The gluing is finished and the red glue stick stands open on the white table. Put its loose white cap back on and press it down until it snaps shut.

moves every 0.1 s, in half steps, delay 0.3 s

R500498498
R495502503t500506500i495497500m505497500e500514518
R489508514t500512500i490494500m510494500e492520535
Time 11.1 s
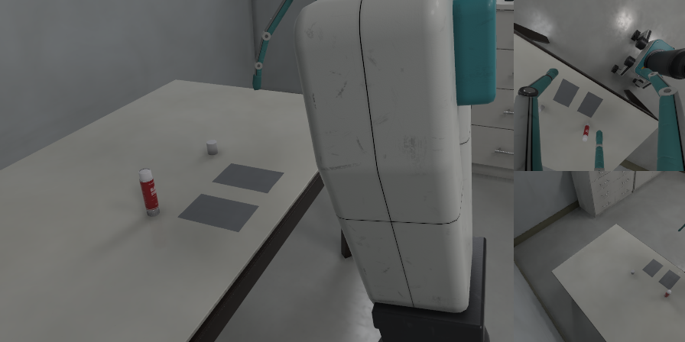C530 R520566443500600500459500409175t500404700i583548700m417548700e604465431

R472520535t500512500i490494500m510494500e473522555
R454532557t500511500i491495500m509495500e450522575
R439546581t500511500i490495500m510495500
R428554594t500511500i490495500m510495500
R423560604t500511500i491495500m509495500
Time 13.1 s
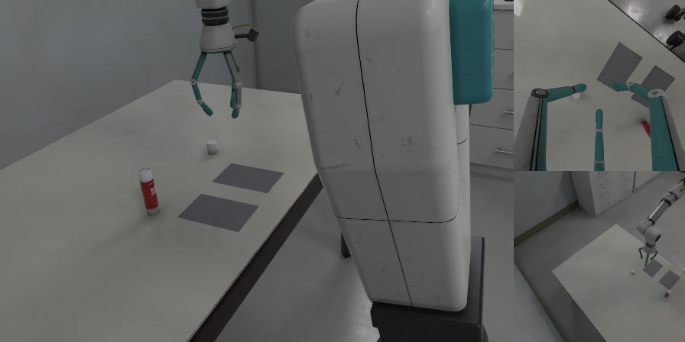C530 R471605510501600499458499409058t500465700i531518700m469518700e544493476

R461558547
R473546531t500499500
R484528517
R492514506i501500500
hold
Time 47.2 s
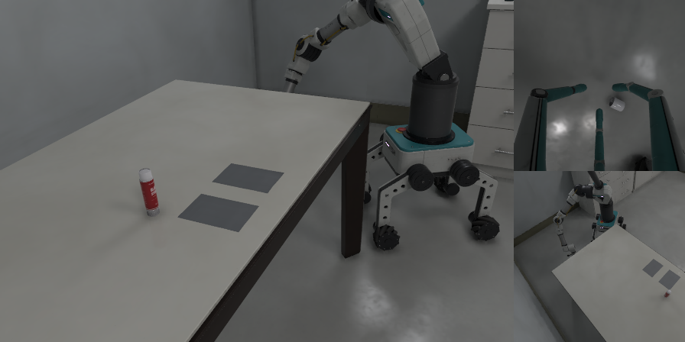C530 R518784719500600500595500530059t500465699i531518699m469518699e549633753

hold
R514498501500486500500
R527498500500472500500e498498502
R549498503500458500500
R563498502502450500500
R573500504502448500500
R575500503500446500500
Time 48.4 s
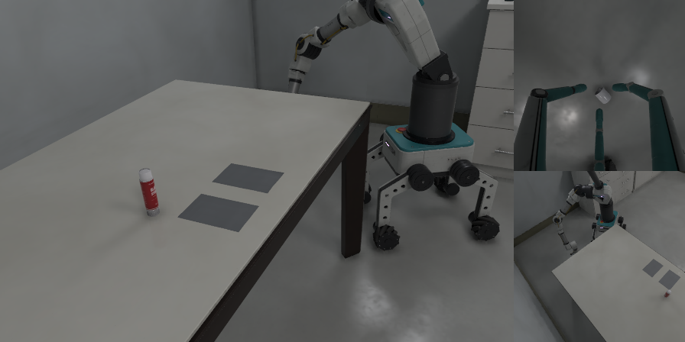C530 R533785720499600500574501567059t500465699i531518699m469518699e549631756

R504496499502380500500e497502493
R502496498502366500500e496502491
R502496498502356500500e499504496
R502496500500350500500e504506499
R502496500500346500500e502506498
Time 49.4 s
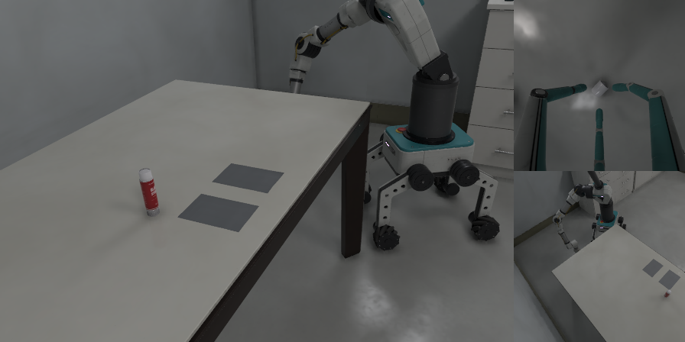C530 R536785720500600500430500571059t500465699i531518699m469518699e548630756

R502498500500390500500
R500496500500410500500e497502493
R500496500500430500500e504506499
R502496500500454500500
hold
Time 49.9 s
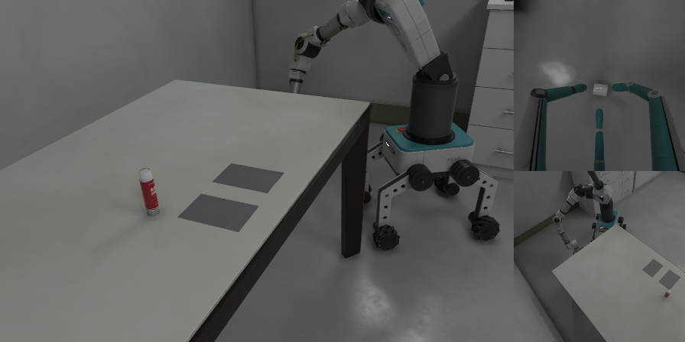C530 R536785720500600500400500492059t500465699i531518699m469518699e547630755

hold
hold
hold
hold
R502506498499500504500
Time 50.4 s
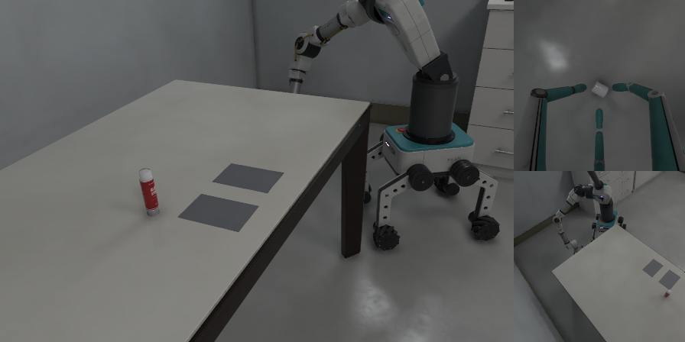C530 R536785720500600499406500467059t500465699i531518699m469518699e548630756

R502516498498500508500
R504532499496500516500
R506542499496502518500
R506546501496502516500
R504542501t500502500i498499500m502499500
R502532498t500504500i496497500m504498500
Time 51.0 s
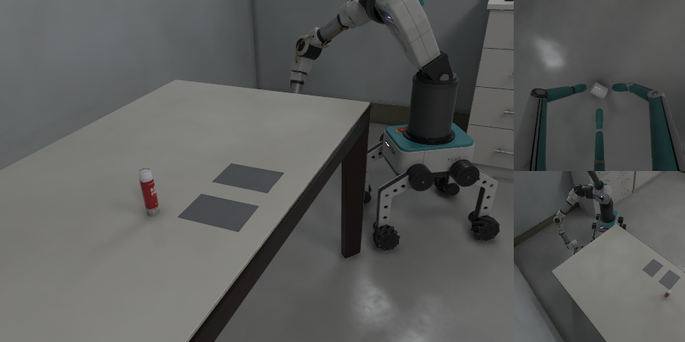C530 R536789720494600498406494467059t500465699i531518699m469518699e550633755

R500520498t500504500
R500510500t500504500i496497500m504498500
Rt500504500i496498500m504497500
Rt500504500i496498500m504497500
Rt500504500i496498500m504498500
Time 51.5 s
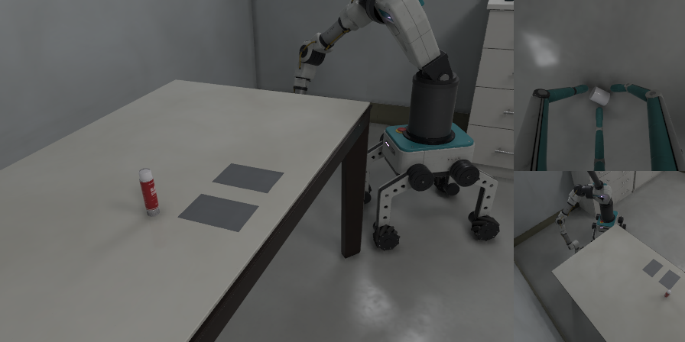C530 R535796720490599497406490467050t500469699i527515699m473516699e553638752

Rt500504500i496498500m504498500
Rt500504500i496498500m504498500
Rt500504500i496498500m504498500
Rt500504500i496498500m504498500
Rt500504500i500500501m500500501
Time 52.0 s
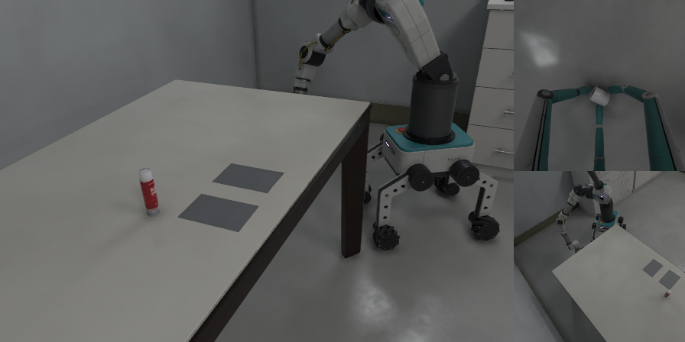C530 R535796720490599497406490467036t500475699i521512699m479512699e553639751

Rt500501500i498499500m502499500
Rt500504498i492495497m508495497
Rt500508497i487492495m513492495
hold
Ri488495496m512495496
hold
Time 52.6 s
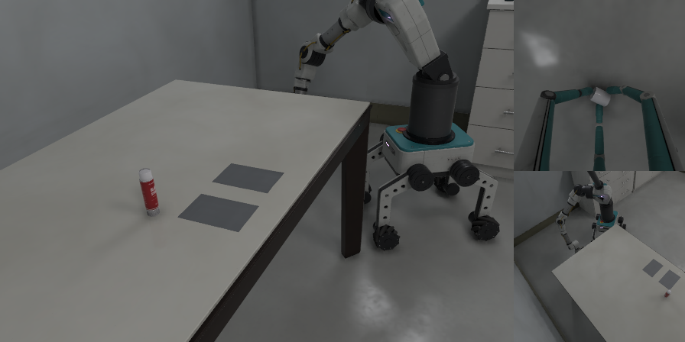C530 R535796720490599497406490467030t500479699i519510699m481510699e553639751

hold
hold
hold
R504496499
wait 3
R502480498
R502464500
R500440500500508500500
R500420500500518500500
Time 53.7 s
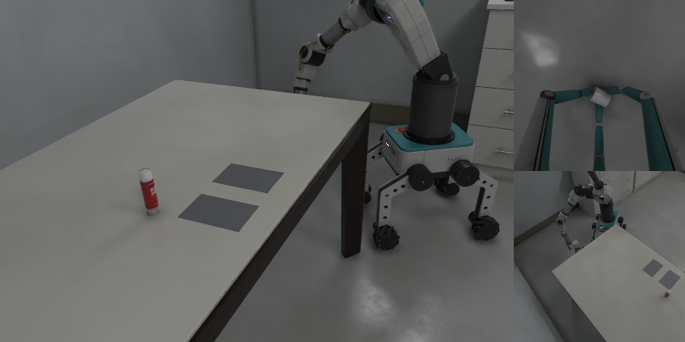C530 R536796720490599497406490467028t500480698i518510699m481510699e553639752

R498396500500530500500
R496378499500538500500
R492364498500544500500
R490358498500546500500
R488356497500548500500
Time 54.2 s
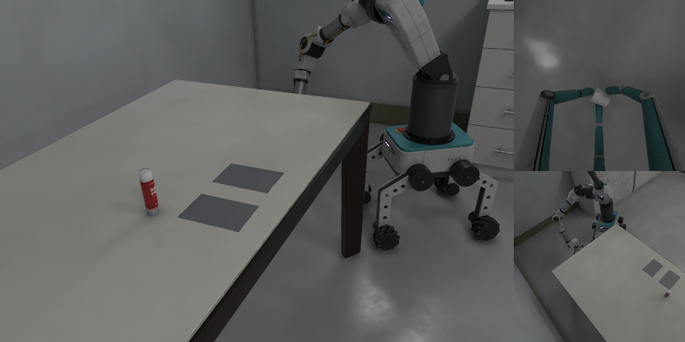C530 R535781720490599498403490479028t500480698i518510699m481510699e554629763

R486356497500548500500
R486356497500548500500
R484356496500548500500e520432546
R485356495500548500500
R483356494500548500500
